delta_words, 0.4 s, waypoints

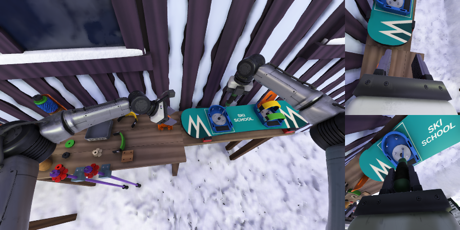R 308 437 422, 0 100 0, 95 0 -30, 29. L -5 454 306, 70 71 8, 11 0 -99, 50. Base. Head -6 55. Camera 661, 0 82 57, 100 0 0

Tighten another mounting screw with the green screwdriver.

R down 2 away 1 cw 52 close 28 L right 0 B500500500
